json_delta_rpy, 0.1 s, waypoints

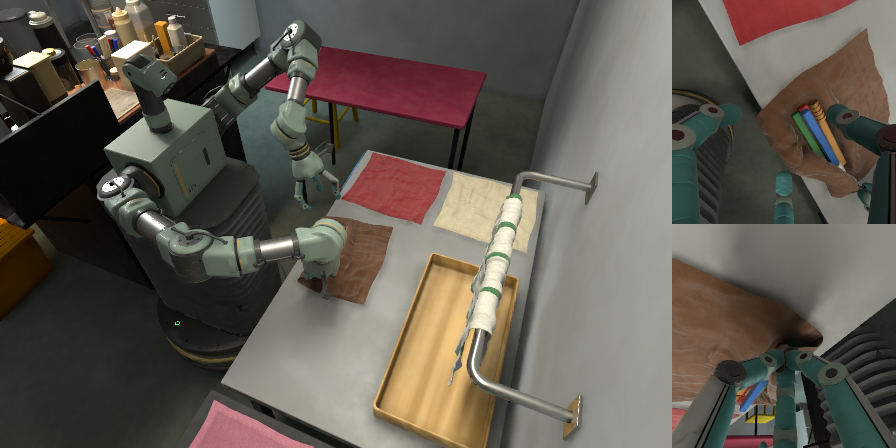R 557 -131 837, -28 25 -93, -96 -8 27, 0, tips 0 -8 148, 5 5 149, -5 5 148. L 463 97 878, 34 0 -94, 94 9 34, 89, tips 0 53 147, 46 -26 147, -46 -26 147. Base. Camera 925 -731 1769, -31 61 -73, 91 41 -4

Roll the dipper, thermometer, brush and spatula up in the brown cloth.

{"right": {"position": {"x": -0.3, "y": -0.3, "z": 0.8}, "rotation": {"roll": 0.0, "pitch": 0.1, "yaw": 0.3}, "grip": 0.07, "thumb": {"thumb_x": 0.0, "thumb_y": 17.7, "thumb_z": -9.9}, "index": {"index_x": -19.9, "index_y": -14.0, "index_z": -14.9}, "middle": {"middle_x": 17.7, "middle_y": -12.1, "middle_z": -12.9}}, "left": {"position": {"x": 0.0, "y": -0.8, "z": -0.1}, "rotation": {"roll": -0.1, "pitch": -0.6, "yaw": -0.1}, "thumb": {"thumb_x": 0.0, "thumb_y": -0.9, "thumb_z": 0.0}, "index": {"index_x": 0.7, "index_y": -0.6, "index_z": 0.0}, "middle": {"middle_x": -0.3, "middle_y": -0.2, "middle_z": 0.0}}, "base": {"forward": -0.2, "left": -0.2, "turn_left": 0.0}}
